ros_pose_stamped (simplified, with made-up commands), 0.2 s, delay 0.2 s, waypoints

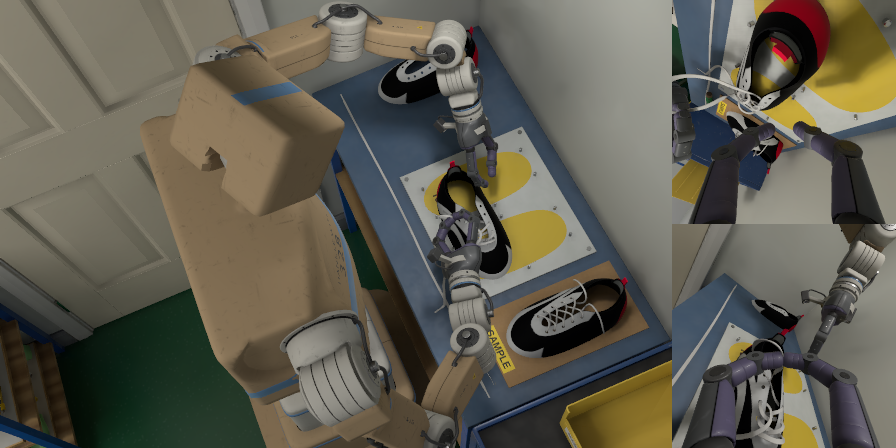R 359 55 142, 30 94 -16, 74 -13 66, 0, tips 0 -8 131, 0 4 132. L 461 111 123, 4 -56 -83, 75 56 -35, 20, tips 0 19 146, 0 -18 146. Base. Camera 51 -580 1660, 5 43 -90, 92 -37 -12
right_pose: {position: {x: 0.3588, y: 0.0545, z: 0.1421}, orientation: {x: -0.413, y: -0.639, z: -0.627, w: 0.168}}
right_gripper: {position: 0.0000}
right_thumb: {thumb_x: 0.0000, thumb_y: -0.0075, thumb_z: 0.1308}
right_index: {index_x: 0.0000, index_y: 0.0044, index_z: 0.1316}
left_pose: {position: {x: 0.4611, y: 0.1115, z: 0.1232}, orientation: {x: 0.387, y: 0.873, z: -0.261, w: 0.138}}
left_gripper: {position: 0.0201}
left_thumb: {thumb_x: 0.0000, thumb_y: 0.0188, thumb_z: 0.1457}
left_index: {index_x: 0.0000, index_y: -0.0178, index_z: 0.1464}
base: {forward: 0.0000, left: 0.0000, turn_left: 0.000}

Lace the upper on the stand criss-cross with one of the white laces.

right_pose: {position: {x: 0.3473, y: 0.0628, z: 0.1365}, orientation: {x: -0.407, y: -0.642, z: -0.628, w: 0.167}}
right_thumb: {thumb_x: 0.0000, thumb_y: -0.0013, thumb_z: 0.1269}
right_index: {index_x: 0.0000, index_y: -0.0059, index_z: 0.1251}
left_pose: {position: {x: 0.4610, y: 0.1111, z: 0.1233}, orientation: {x: 0.387, y: 0.873, z: -0.261, w: 0.138}}
left_gripper: {position: 0.0209}
left_thumb: {thumb_x: 0.0000, thumb_y: 0.0193, thumb_z: 0.1455}
left_index: {index_x: 0.0000, index_y: -0.0186, index_z: 0.1465}
base: {forward: 0.0008, left: -0.0001, turn_left: 0.000}
